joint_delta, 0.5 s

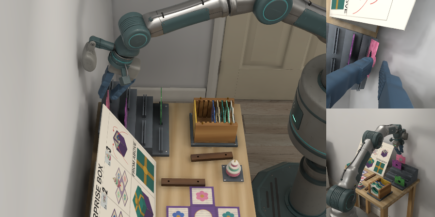R joints -19 52 50 -7 57 107, 805 245 1033, 37 3 -93, 93 7 37, 18. Torso joints 158. Camera 576 1346 2122, 3 -69 -72, -100 -7 2

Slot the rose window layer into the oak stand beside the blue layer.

R502505512503483504500
